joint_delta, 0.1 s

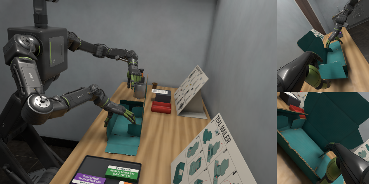R joints 46 42 -74 117 15 -63 62, 465 -93 860, 17 5 -98, 94 30 17, 96, tips 14 -23 116, 21 114 118, 4 117 119, -13 121 114, -28 110 98. L joints 53 60 -56 98 111 -57 -43, 470 193 972, -2 -28 -96, -39 88 -25, 45, tips 15 -7 124, 15 -89 126, 6 -44 74, -10 -40 66, -22 -39 60. Torso joints 456. Base. Camera 634 -1111 1394, -8 94 -32, 99 12 8

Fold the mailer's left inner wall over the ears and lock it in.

R509489499482528498490500t501504502i500499501m500497501r501492504l500499501 L479507512486526519495490t500495500i500510500m500500499r500500500l500500500 B500500500
